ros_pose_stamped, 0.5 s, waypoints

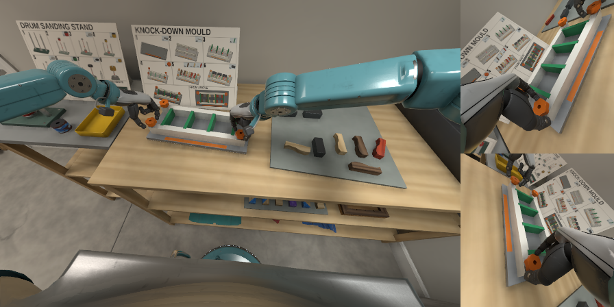R 521 -2 900, 0 -1 -100, 76 65 0, 26, tips 13 18 124, 14 73 125, 7 45 63. L 555 325 900, -2 2 -100, -85 53 2, 25, tips 14 -19 125, 16 -74 125, 7 -44 66. Base. Camera 164 5 1290, 57 4 -82, 7 -100 0
right_pose: {position: {x: 0.5211, y: -0.0025, z: 0.9001}, orientation: {x: 0.420, y: 0.907, z: -0.003, w: 0.002}}
right_gripper: {position: 0.0256}
right_thumb: {thumb_x: 0.0131, thumb_y: 0.0184, thumb_z: 0.1243}
right_index: {index_x: 0.0143, index_y: 0.0735, index_z: 0.1254}
right_middle: {middle_x: 0.0068, middle_y: 0.0447, middle_z: 0.0630}
left_pose: {position: {x: 0.5552, y: 0.3249, z: 0.8995}, orientation: {x: 0.484, y: -0.875, z: -0.012, w: 0.003}}
left_gripper: {position: 0.0249}
left_thumb: {thumb_x: 0.0145, thumb_y: -0.0188, thumb_z: 0.1249}
left_index: {index_x: 0.0159, index_y: -0.0737, index_z: 0.1249}
left_middle: {middle_x: 0.0068, middle_y: -0.0436, middle_z: 0.0657}
base: {forward: 0.0000, left: 0.0000, turn_left: 0.000}

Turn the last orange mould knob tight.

right_pose: {position: {x: 0.5233, y: -0.0021, z: 0.9013}, orientation: {x: 0.095, y: 0.995, z: 0.000, w: 0.002}}
right_gripper: {position: 0.0238}
right_thumb: {thumb_x: 0.0141, thumb_y: 0.0194, thumb_z: 0.1243}
right_index: {index_x: 0.0153, index_y: 0.0735, index_z: 0.1254}
right_middle: {middle_x: 0.0068, middle_y: 0.0437, middle_z: 0.0715}
left_pose: {position: {x: 0.5557, y: 0.3241, z: 0.8999}, orientation: {x: 0.748, y: -0.664, z: -0.004, w: -0.001}}
left_gripper: {position: 0.0239}
left_thumb: {thumb_x: 0.0155, thumb_y: -0.0198, thumb_z: 0.1247}
left_index: {index_x: 0.0151, index_y: -0.0732, index_z: 0.1255}
left_middle: {middle_x: 0.0058, middle_y: -0.0435, middle_z: 0.0728}
